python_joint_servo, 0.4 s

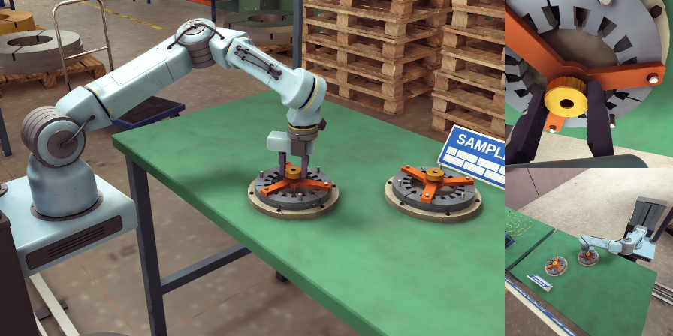R joints 5 67 -78 92 39 94 31, 460 -389 67, 1 0 -100, 49 -87 0, 39. Torso joints 498. Base. Camera -343 -1117 636, 59 66 -46, 74 -68 -2
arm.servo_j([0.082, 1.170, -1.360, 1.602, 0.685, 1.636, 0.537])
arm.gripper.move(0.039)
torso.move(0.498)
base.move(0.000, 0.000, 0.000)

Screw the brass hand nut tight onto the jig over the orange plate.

arm.servo_j([0.063, 1.317, -1.557, 1.650, 0.735, 1.862, 1.230])
arm.gripper.move(0.028)
